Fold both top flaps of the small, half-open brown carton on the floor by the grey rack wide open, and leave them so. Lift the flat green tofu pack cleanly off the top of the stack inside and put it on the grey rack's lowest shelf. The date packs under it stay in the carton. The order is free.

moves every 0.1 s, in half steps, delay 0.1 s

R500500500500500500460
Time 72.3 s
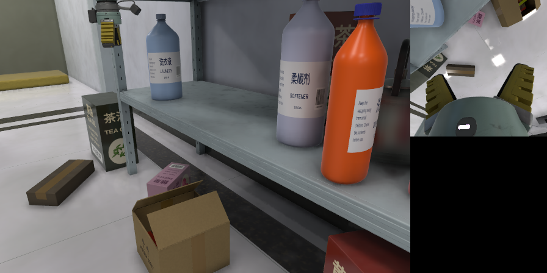C520 R429510488500600500511500401087e411453451

R507500491500506500460
R518500473500512500460
R534500451500524500500
R548502430500534500460
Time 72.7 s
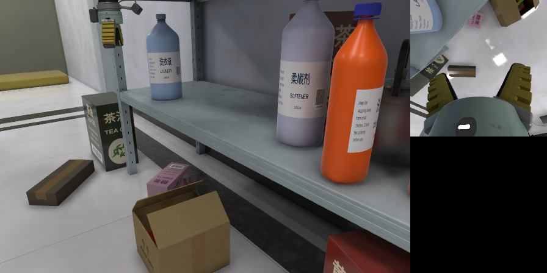C520 R431509485500600501505501400080e410453450

R559500417500542498463
R564502409500546498500
R568500407500550498500
R570500404500550500500e518496475
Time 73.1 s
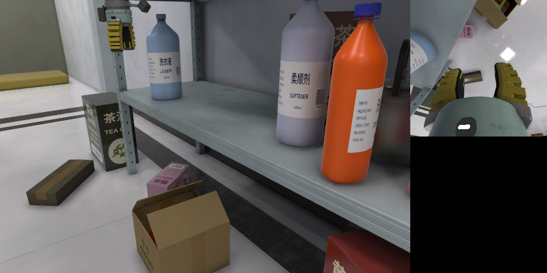C520 R445510465501600501470502405045e412455440

R570500404500550500500e524494482
R568502403500550500500e534502483
R568500405500550498500
R570500406500550498500e551502494
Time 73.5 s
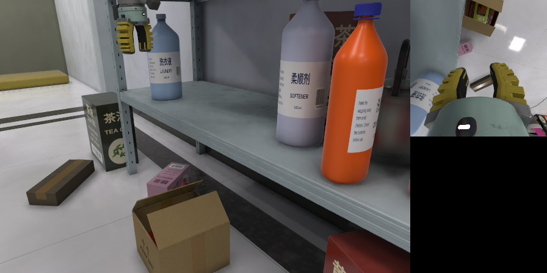C520 R459509445501600502439503421041e418455436

R566500409500546498500e556498501
R561498417500544500500e562502499
R550498432500536500500e558504497
R536500449500526498500e546496502
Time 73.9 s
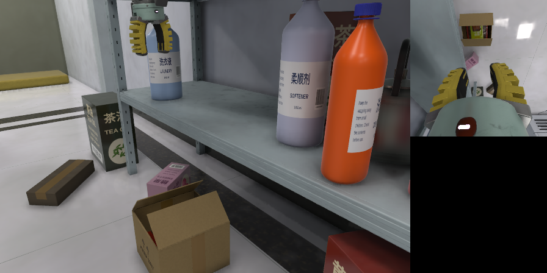C520 R472509428502600502418503443041e430456436

R520500472500514498500e528490506
hold
hold
hold
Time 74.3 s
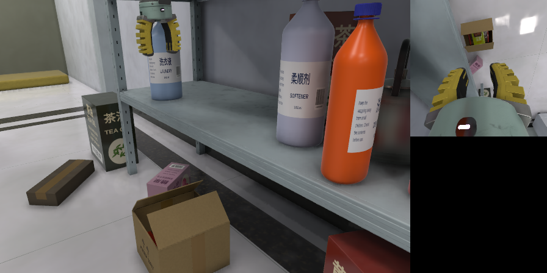C520 R474509425503600502414504448041e434454437

hold
R500502500
R500508500e502508500
R500516500e502516500
R500522500e500524500
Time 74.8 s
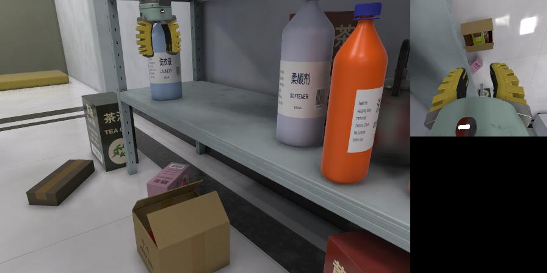C520 R474511425503600502415504448041e434456437

R500528500e500530500
R500536500e500538500
R500544500e500544500
R500552500e500548498
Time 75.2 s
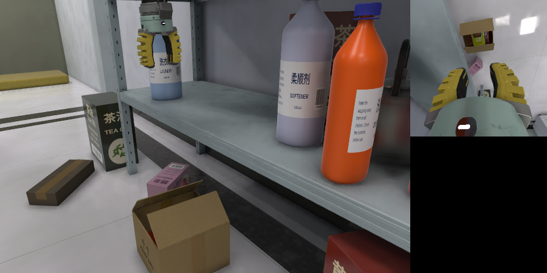C520 R474517425503600502415504448041e434461437

R500554500e500546498
R500548500e500542500
R500544500e500542500
R500540500e500542500
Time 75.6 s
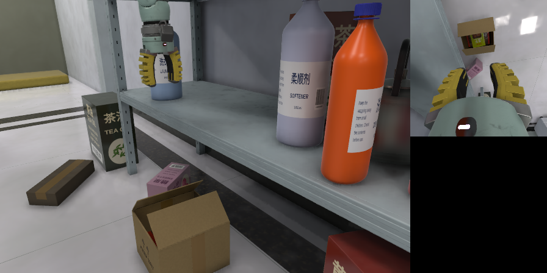C520 R474528424503600502414503448041e434470436

R500540500e500542500
R500542500e500542500
R500542500e502542500
R500540500e502540500
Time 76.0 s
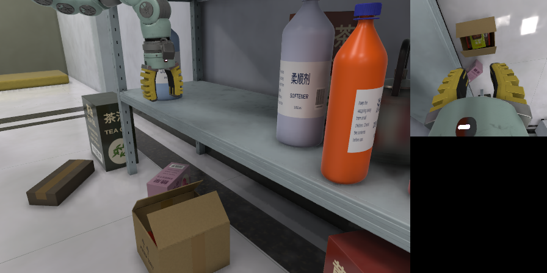C520 R474537424503600502414504448041e434481436

R500538500e502540500
R500538500e500540500
R500540500e500542500
R500544500e502544500
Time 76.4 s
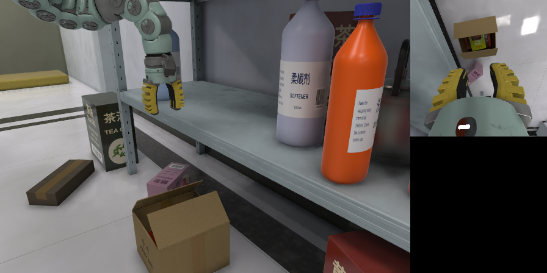C520 R474545424503600502415504448041e434489436

R500544500e502544500
R500542500e500542500
R500540500e500542500
R500542500e500542500
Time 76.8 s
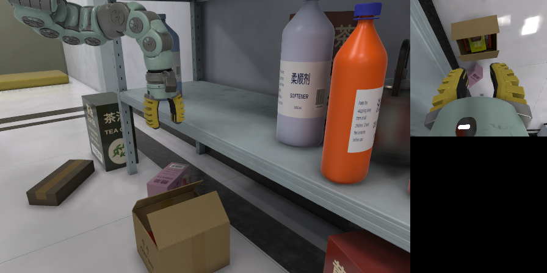C520 R474554424503600502415504448041e434498436

R500542500e502542500
R500540500e502542500
R500544500e500544500
R500544500e500544500
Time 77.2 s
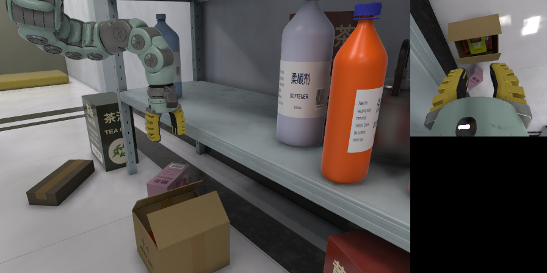C520 R474562424503600502415504448041e434505436

R500542500e500542500
R500540500e500542500
R500544500e500544500
R500546500e500544500
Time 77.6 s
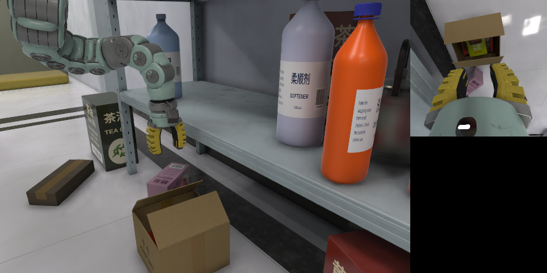C520 R474572424503600502415504448041e434516436

R500540500e502542500
R500542500e500542500
R500542502e500542500
R500540500e500542500
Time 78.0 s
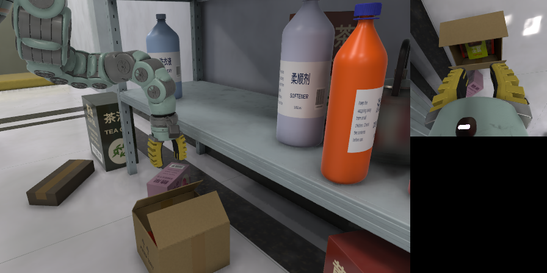C520 R474581425503600502414503448041e434525436

R500540500e500542500
R500544500e502544500
R500542500e500542500
R500540500e500542500
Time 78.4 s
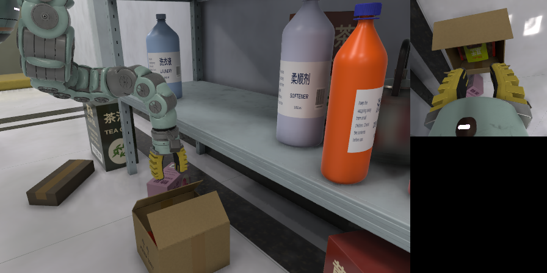C520 R474589425503600502414504448041e434533436

R500538500e500542500
R500534500e500540500
R500526500e502532500
R500518500e500522500
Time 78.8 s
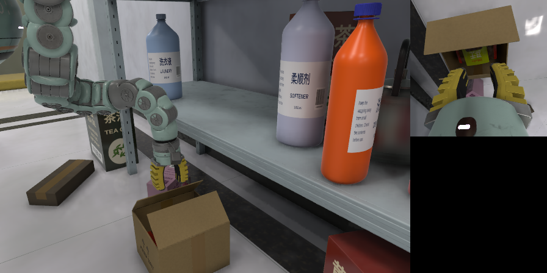C520 R474596425503600502415504448041e434541436

R500510500
hold
hold
hold
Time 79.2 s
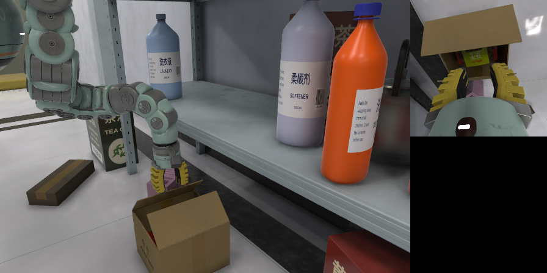C520 R474597425503600502415504448041e434542436

hold
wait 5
R507516507
R515532511
R517550511
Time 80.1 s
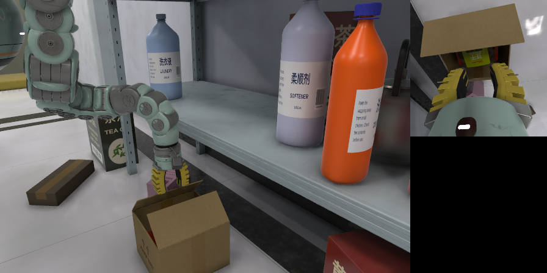C520 R476601426503600502414503448041e435543437

R513560509
R501556510
R493538515
R482506529
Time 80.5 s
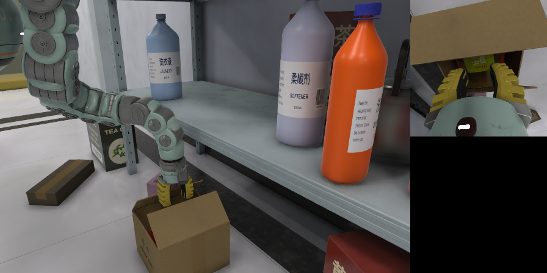C520 R477611428503600502414503448041e437548437

R472482544e465490513
R465468559e453492508
R460468565e451494504
R456478572e457492508
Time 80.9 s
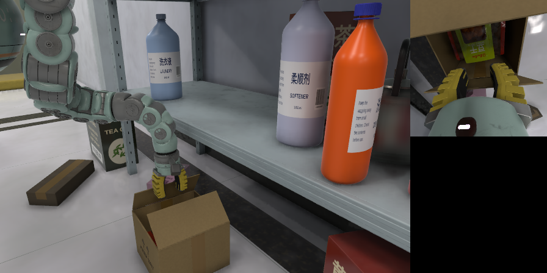C520 R471606438504600502414504448041e428546438

R456492574e463496509
R458512571e471506508
R460532565e477512508
R468552551
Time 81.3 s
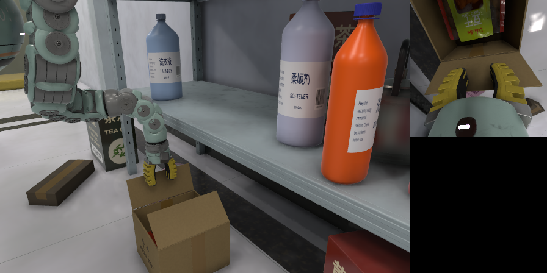C520 R462607452503600502415504448041e422546440

R477562538
R486558521
R494544505
R505514488
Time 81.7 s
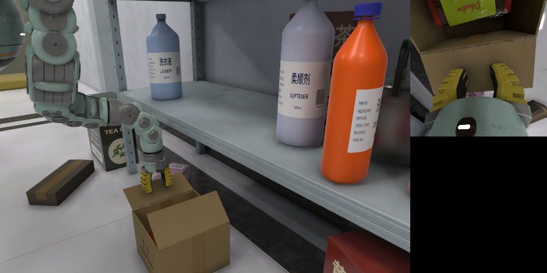C520 R459619458503600502415504448041e422551441

R514488473
R528468456
R537464439e515488489
R546474426e526498482
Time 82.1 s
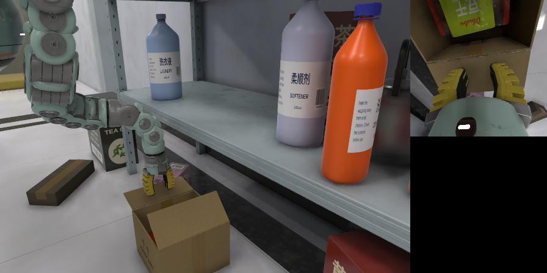C520 R463614450503600502414504448041e423550439

R551486416500500502500e539514471
R554494410
R554496410
R549498418
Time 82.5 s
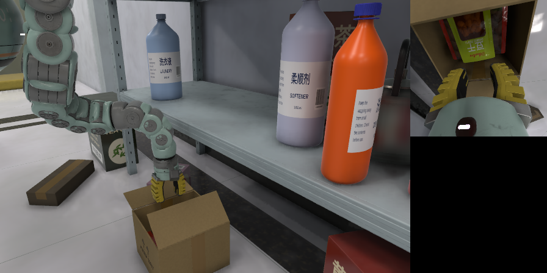C520 R474612432502600502415503448041e432553432

R544494429
R535480441
R533466447
R535466443
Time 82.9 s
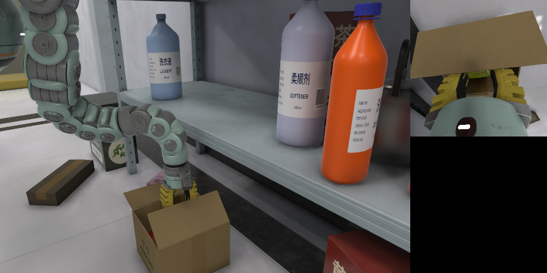C520 R482608419503600502414503448041e440555425

R538474435e546496474
R540486433e550494478
R542500433
R537518437
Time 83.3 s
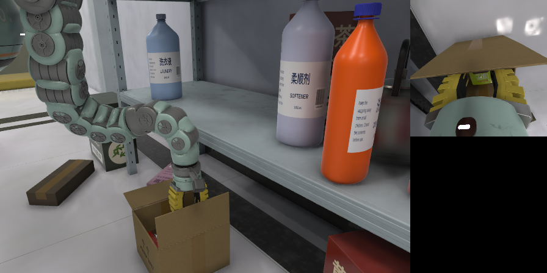C520 R489605408503600502414503448041e448554422

R533536445
R526552456
R517560467
R507554485
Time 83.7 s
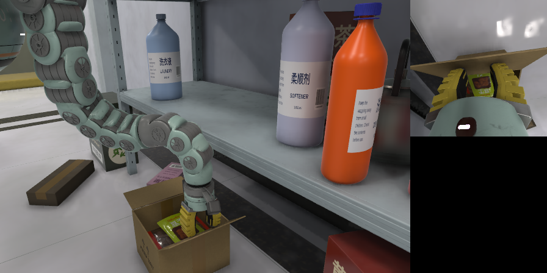C520 R495613397502600502414503448041e456556413

R500538498
R493508513
R486484527500500498500
R478472546500498498500
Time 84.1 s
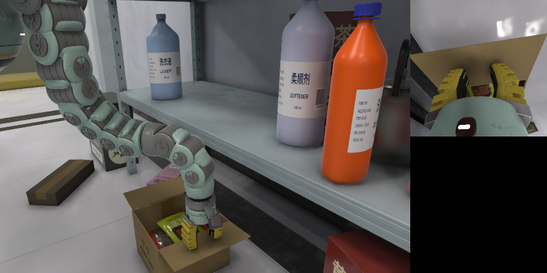C520 R495617397503600502415503448041e456558412

R469474562500498500500
R459492577500496502500
R459506579498496502500
R457520579498496504500
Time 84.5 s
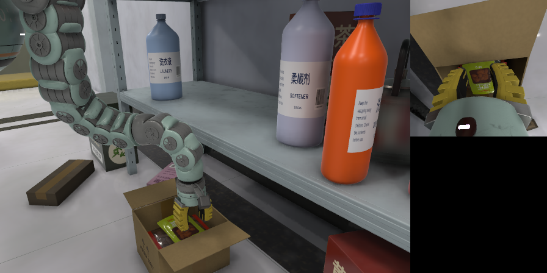C520 R488615411503600501416503446041e448557422

R462526569
R472532552500498502500
R481538537500498502500
R486538525
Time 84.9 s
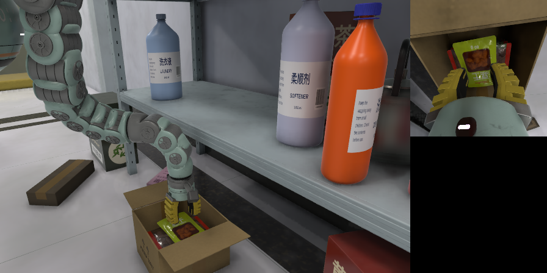C520 R482620422501600501416501445041e443557428

R491534517
R495518510500500500500
R498506504
R500500500
